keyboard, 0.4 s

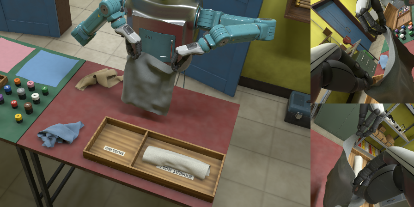R -38 917 1213, 7 100 -6, 76 -9 -64, 0, tips 16 42 123, 21 56 124, 4 57 124. L 141 921 1147, -33 94 -9, 91 34 24, 0, tips 12 -45 125, 22 -47 125, 4 -50 127. Base. Camera 2025, 4 70 71, 100 -6 0

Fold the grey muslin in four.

R> d6 f5 w15 q5 j1 L> d7 f5 w14 i5 q3
